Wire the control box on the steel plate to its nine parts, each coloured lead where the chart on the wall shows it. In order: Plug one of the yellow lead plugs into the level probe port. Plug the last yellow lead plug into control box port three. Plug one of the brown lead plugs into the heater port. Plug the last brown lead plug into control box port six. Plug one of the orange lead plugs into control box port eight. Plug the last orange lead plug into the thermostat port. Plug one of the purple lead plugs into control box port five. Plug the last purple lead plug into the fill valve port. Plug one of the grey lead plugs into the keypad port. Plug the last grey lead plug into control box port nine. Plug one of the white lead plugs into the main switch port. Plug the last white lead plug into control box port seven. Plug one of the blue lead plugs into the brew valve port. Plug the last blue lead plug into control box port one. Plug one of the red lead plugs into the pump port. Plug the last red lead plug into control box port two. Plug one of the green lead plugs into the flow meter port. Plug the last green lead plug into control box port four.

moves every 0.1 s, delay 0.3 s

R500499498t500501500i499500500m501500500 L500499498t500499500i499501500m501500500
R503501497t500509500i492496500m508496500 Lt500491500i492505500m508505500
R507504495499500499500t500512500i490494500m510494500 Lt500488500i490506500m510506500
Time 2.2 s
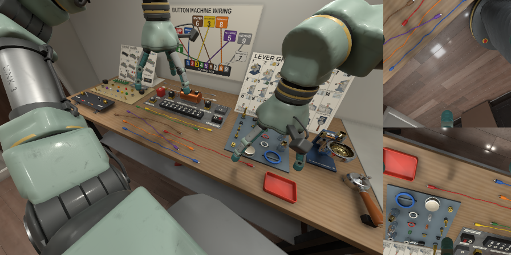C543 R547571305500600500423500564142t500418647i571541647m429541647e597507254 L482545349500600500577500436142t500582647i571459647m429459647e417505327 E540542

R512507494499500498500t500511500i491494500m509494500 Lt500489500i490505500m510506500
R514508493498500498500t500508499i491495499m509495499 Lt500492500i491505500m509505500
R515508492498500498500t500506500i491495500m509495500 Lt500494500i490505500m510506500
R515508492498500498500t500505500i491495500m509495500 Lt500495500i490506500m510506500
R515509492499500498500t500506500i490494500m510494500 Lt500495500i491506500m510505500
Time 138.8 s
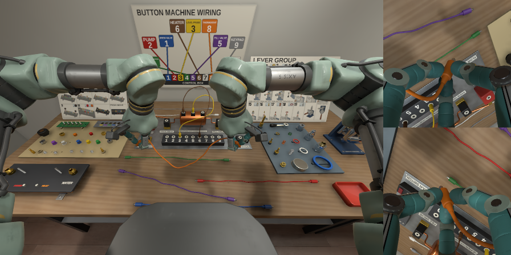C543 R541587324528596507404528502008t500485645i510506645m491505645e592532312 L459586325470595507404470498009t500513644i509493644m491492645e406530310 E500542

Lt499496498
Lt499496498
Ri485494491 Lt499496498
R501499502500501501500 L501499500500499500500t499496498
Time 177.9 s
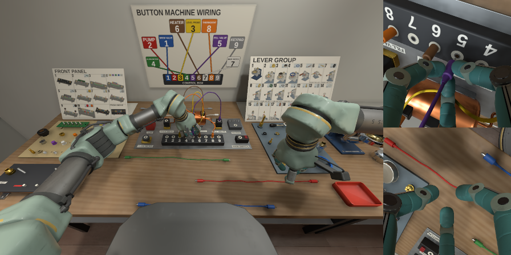C543 R579600304529596500404529500023t500480647i517510647m483510646e629545285 L503621371532590529433543440009t500515645i510495645m490495644e426582317 E500542

L499508499
L499508499
R499499500
hold
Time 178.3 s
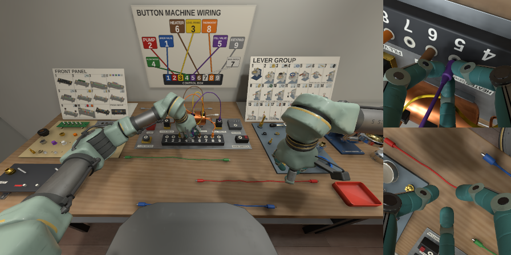C543 R579600304529596500404529500023t500480647i517510647m483510646e629545285 L503623371532590529433543440009t500514645i509494645m490495644e426583317 E500542

hold
L500505500498500501500t500485492i480513486m520511487
L500505500497500502500t500482490i476515482m524513483
L500507500i475515481m524514482
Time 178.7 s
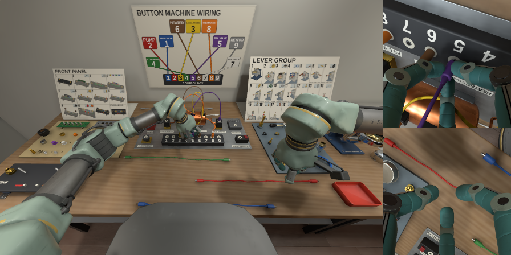C543 R579600304529596500404529500023t500480647i517510647m483510646e629545285 L503624371532590529433543440009t500514644i509494645m490494644e426584317 E500542

L500509500
L500511499
L499512499
L499512499
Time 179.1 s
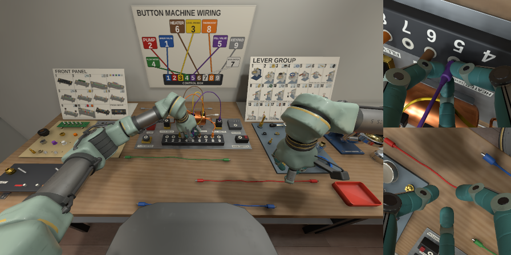C543 R579600304529596500404529500023t500480647i517510647m483510646e629545285 L503624372531591528432541439007t500513644i509493645m490494644e427583317 E500542

hold
hold
L500504500
L500500500
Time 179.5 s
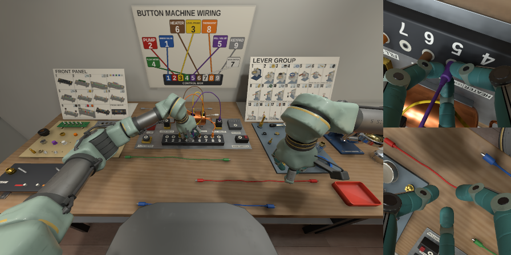C543 R579600305529596500404529500023t500480647i517510647m483510646e629545286 L503625372531591527432541439007t500512644i509493645m490494644e427584318 E500542

L500497500
L500495500i476515482m524514483
Lt500488494i483511488m517509489
Lt500498499i496503497m504501498
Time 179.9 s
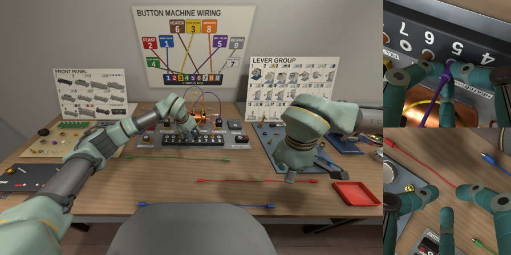C543 R579600304529596500404529500023t500480647i517510647m483510646e629545285 L503625372530591527432541439007t500513644i509494645m490495644e427584317 E500542

Lt500505502i507496502m494496502
Lt500506502i508495502m492494503
Lt500506502i508495502m492494503
Li504497501m496497501
